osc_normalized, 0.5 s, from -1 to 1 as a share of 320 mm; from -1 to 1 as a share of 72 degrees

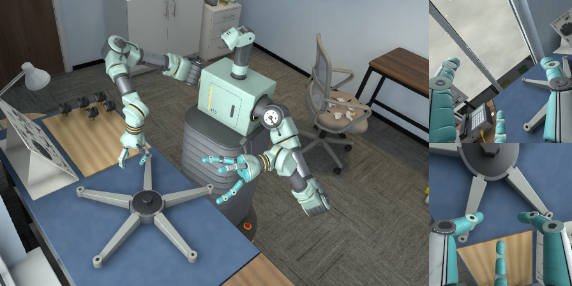R 482 -155 154, 14 -1 -99, 63 -77 10, 68, tips 0 -42 146, 36 21 147, -36 21 147. L 477 249 366, 88 -47 -8, -47 -88 -4, 142, tips 0 82 147, 71 -41 147, -71 -41 147. Base. Camera 1128 633 1172, -64 -40 -66, -62 78 12

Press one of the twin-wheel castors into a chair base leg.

[-0.129, -0.409, -0.008, -0.025, -0.075, -0.193, 0.04, 0.000, 0.000, 0.000, 0.000, 0.000, 0.000, 0.000, 0.000, 0.000, 0.000, -0.001, 0.000, 0.000, 0.000, 0.000, -1.00, 0.000, 0.000, 0.000, 0.000, 0.000, 0.000, 0.000, 0.000, 0.000, 0.000, 0.000, 0.000]
